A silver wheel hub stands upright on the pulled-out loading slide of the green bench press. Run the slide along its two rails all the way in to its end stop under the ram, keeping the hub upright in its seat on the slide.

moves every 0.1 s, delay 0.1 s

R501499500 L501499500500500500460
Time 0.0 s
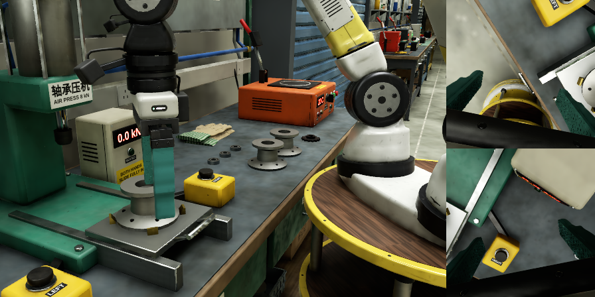C518 R452550508500600500470500595110e538461499 L478561383500600500470500595110e560461388

L503500502500499500460
L506501506501497501460
R502499499 L510502514503493503500
L515504523504488504460
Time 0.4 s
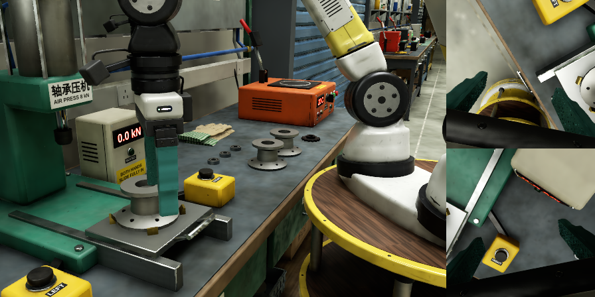C518 R452550508500600500470500596110e538461499 L479562385499600501467499594087e561461388

L518506529505485504462
L519508531506485504500
L518509532506485505500
L517510532506485505500
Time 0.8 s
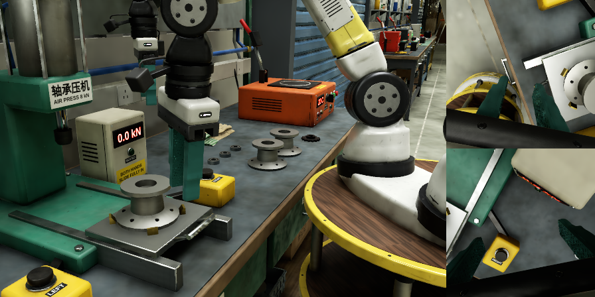C518 R452550508500600500470500596110e538461499 L486565398492599508447489584038e569456391

L517513531506484505500
L515515530506484505500
L512518529506485504500
L509521526506485504500
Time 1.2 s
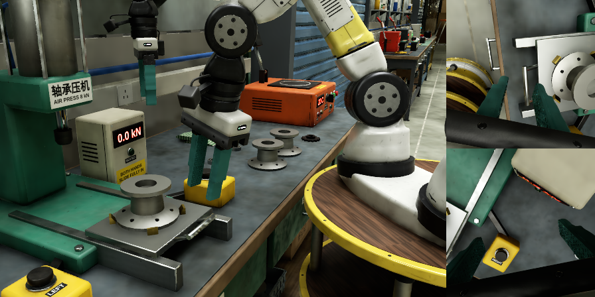C518 R452550508500600500470500596110e538461499 L493572412482597513430478568038e576453394

L506525523506485505500
L501528519506485505500
L498524513505488504500
L498516506503492502500
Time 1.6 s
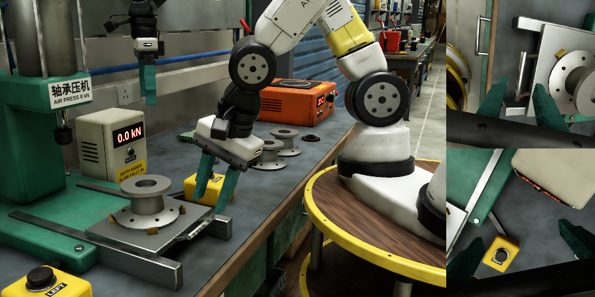C518 R452550508500600500470500596110e538461499 L494583422472595516418468548038e572454398

L499507502
L500502500500499501500
hold
hold
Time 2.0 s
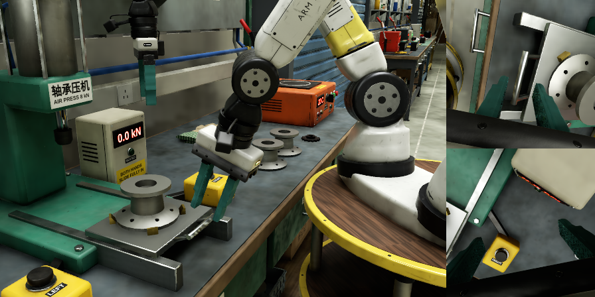C518 R452550508500600500470500596110e538461499 L493587423470594515417466543038e569455399

hold
hold
L502499499
hold
L502499499
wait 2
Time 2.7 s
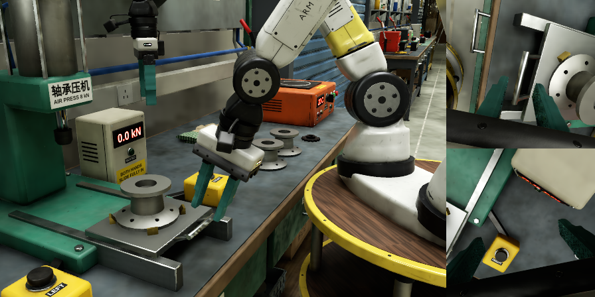C518 R452550508500600500470500596110e538461499 L493586423470594515417466544038e569455399

L501500500
L500504501
L498509501
L496518502
L494525503
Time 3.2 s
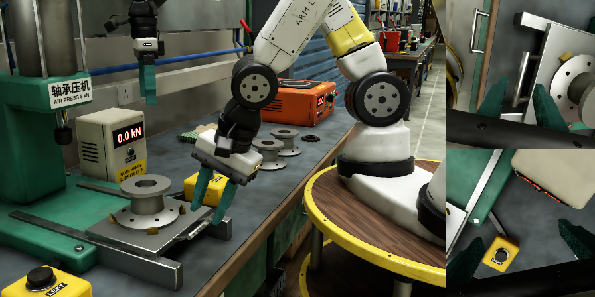C518 R452550508500600500470500596110e538461499 L492588423470594515417466544038e567456400

L495521503
L497512502
L499505501
hold
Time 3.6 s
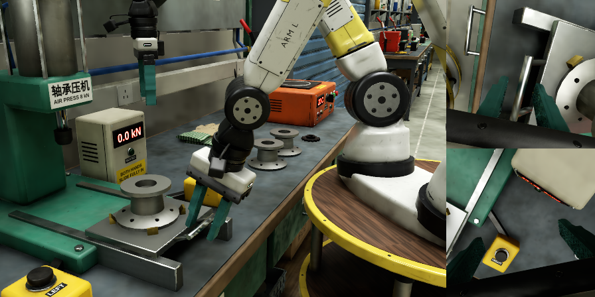C518 R452550508500600500470500595110e538461499 L490598424470594515417466544038e559460401

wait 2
L501499499500500500462
hold
L501499500
hold
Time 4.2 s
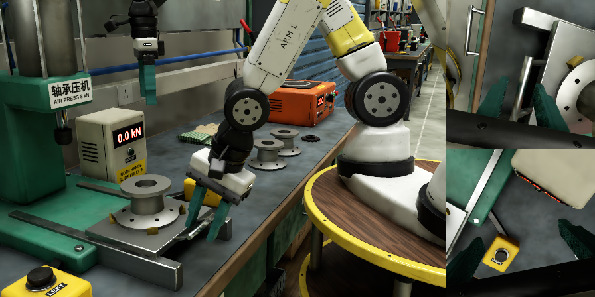C518 R452550508500600500470500596110e538461499 L489598424470594515417466544033e558461401

hold
hold
L498499501
L492499505
L479499511
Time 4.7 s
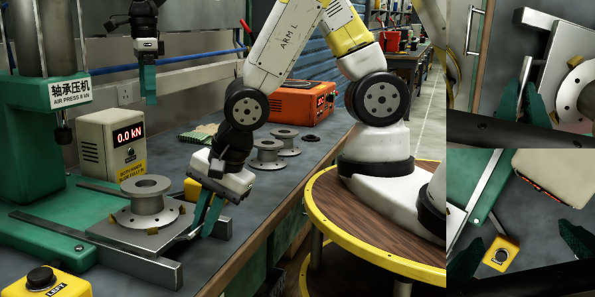C518 R452550508500600500470500596110e538461499 L490598424470594515417466544011e558461401

L465499519
L455499524
L451499526
L451499526
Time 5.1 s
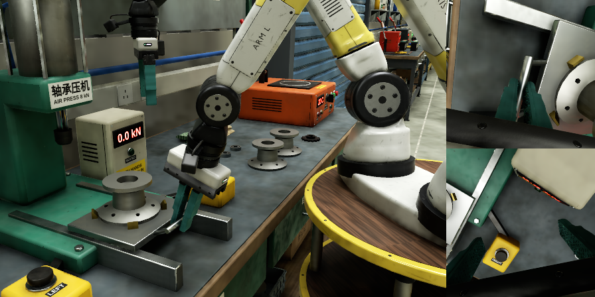C518 R452550508500600500470500596110e538461499 L476598431471594515416467544011e551465407

L452499526
L453499525
L456499523
L464499519
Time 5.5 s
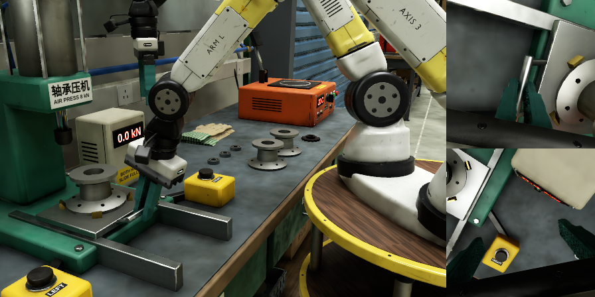C518 R452550508500600500470500596110e538461499 L456598442471595515416467544011e541475416

L473499514
L481499509
L488499506
L492499503
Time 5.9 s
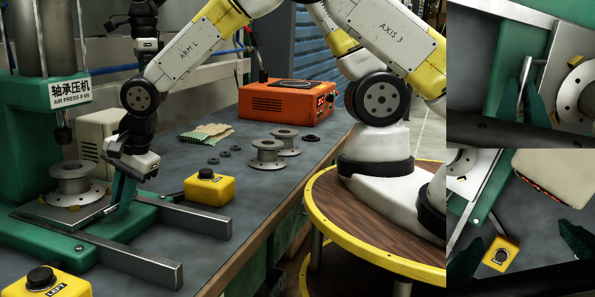C518 R452550508500600500470500596110e538461499 L445598448471594515416467544011e534483421

L495499502
L496499501
L496499501
L497499501
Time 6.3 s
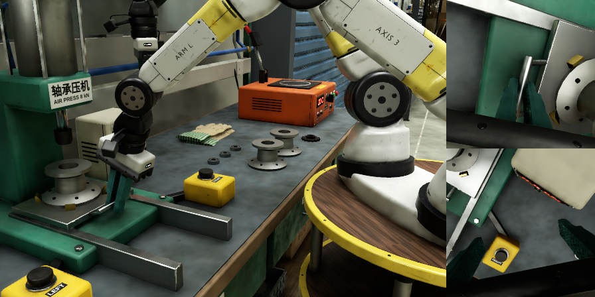C518 R452550508500600500470500596110e538461499 L442598450470594515417467544011e533484422

L497499501
hold
L497499501
hold
hold
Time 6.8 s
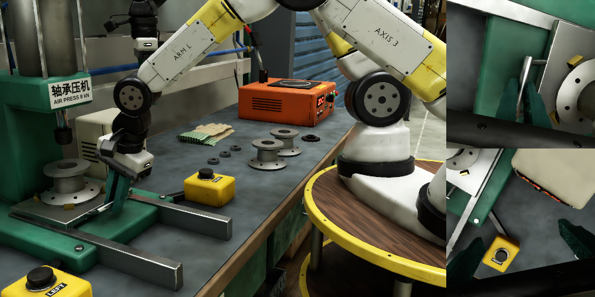C518 R452550508500600500470500595110e538461499 L441598450471594515416467544011e533485422

L497499500501500501527
L498499500
hold
L499498500
L500494499
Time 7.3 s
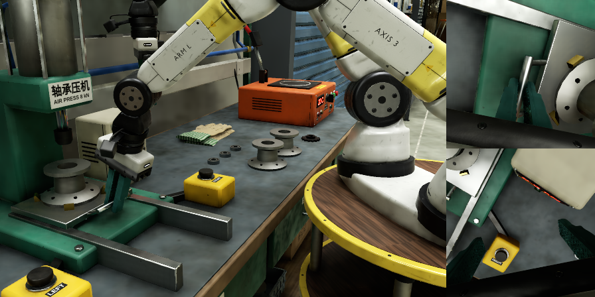C518 R452550508500600500470500596110e538461499 L441598450470594516417466544011e533485422

L505489496
L512478493
L519470490
L523468488
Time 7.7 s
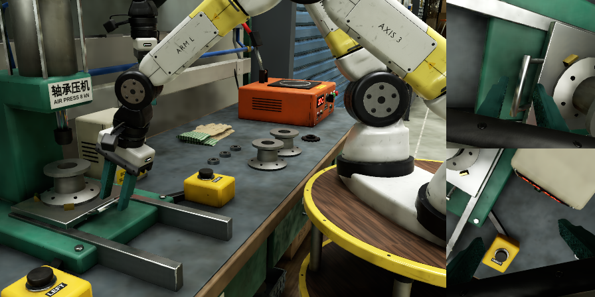C518 R452550508500600500470500596110e538461499 L442593449470594516417466544038e536481420

L526471486
L529475484
L530480484
L523487488
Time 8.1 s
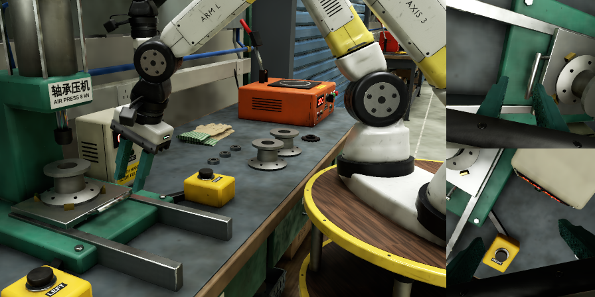C518 R452550508500600500470500596110e538461499 L453580443469594516417465544038e547469415

L515493493
L507498496
L503499498
hold
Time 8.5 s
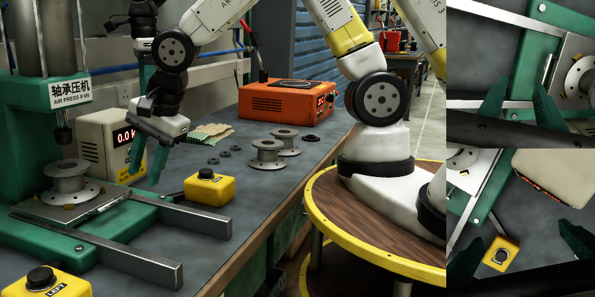C518 R452550508500600500470500596110e538461499 L460577440470594516417466544038e553464413

hold
hold
hold
hold
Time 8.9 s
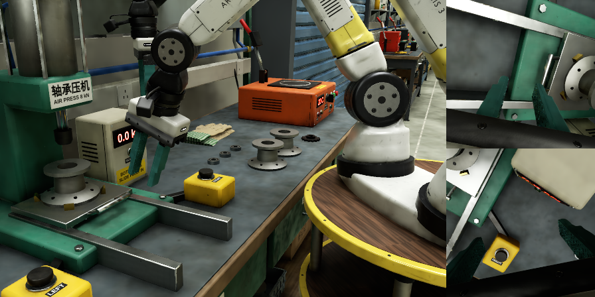C518 R452550508500600500470500595110e538461499 L460577440470594516417466544038e553464413

hold
hold
hold
hold
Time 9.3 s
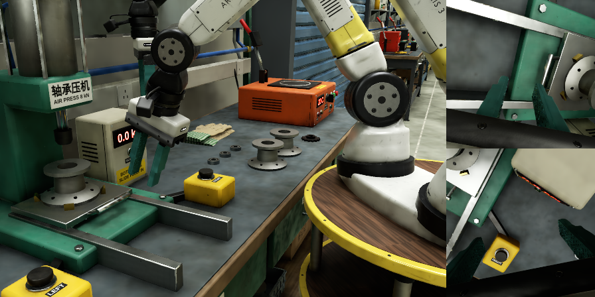C518 R452550508500600500470500595110e538461499 L460577440470594516417466544038e553464413

done
